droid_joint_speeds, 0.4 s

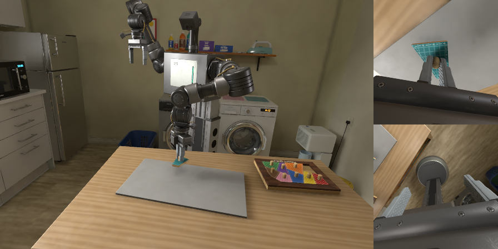R joints 161 19 -121 121 -50 55 -166, 361 -141 473, 0 0 -100, 0 -100 0, 110. L joints 91 44 -110 111 -72 -7 140, 467 304 81, 1 0 -100, 27 96 0, 14. Torso joints 763. Base. Camera 1127 900 543, -72 -62 -32, -66 75 5

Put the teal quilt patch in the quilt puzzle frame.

[0.00, 0.01, 0.00, 0.00, 0.00, 0.00, -0.01, 0.00, 0.09, 0.70, -0.09, 0.55, -0.05, -0.15, -1.38, 1.00, -0.002, 0.000, 0.000, 0.000]
